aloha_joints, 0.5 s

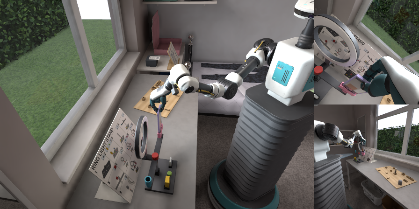R joints 63 -12 59 -26 -92 32, 677 -174 354, -1 3 -100, 86 -51 -2, 3, tips 15 38 125, 20 56 126, 5 55 125, -10 40 66, -22 39 59. Torso joints 451. Base. Camera 985 525 1002, -31 -72 -63, -90 43 -4
[1.091, -0.201, 1.031, -0.460, -1.599, 0.560, 0.03, 0.015, 0.038, 0.125, 0.020, 0.056, 0.126, 0.005, 0.055, 0.125, -0.010, 0.040, 0.066, -0.022, 0.039, 0.059, 0.451, 0.000, 0.000, 0.000]

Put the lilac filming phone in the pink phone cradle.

[1.080, -0.201, 1.031, -0.462, -1.587, 0.564, 0.00, 0.014, 0.055, 0.119, 0.020, 0.048, 0.124, 0.005, 0.046, 0.120, -0.010, 0.040, 0.065, -0.021, 0.039, 0.059, 0.451, 0.000, 0.000, 0.000]
